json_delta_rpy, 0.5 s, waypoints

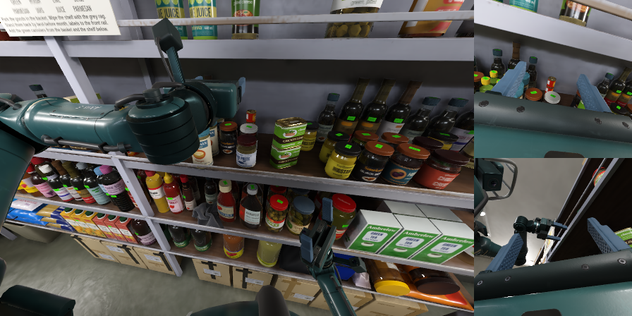R 357 -128 1114, 2 29 96, 84 -53 14, 105. L 470 114 1374, 100 -3 7, -3 -100 1, 83. Base. Head 10 35. Camera 116 15 1437, 81 14 -57, 17 -98 0

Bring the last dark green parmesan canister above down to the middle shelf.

{"right": {"position": {"x": 0.1, "y": 0.3, "z": 0.3}}, "left": {"position": {"x": -20.3, "y": -18.7, "z": 97.7}, "rotation": {"roll": 0.2, "pitch": 9.5, "yaw": 2.0}, "grip": 0.78}, "base": {"forward": 0.0, "left": 0.1, "turn_left": 0.0}}
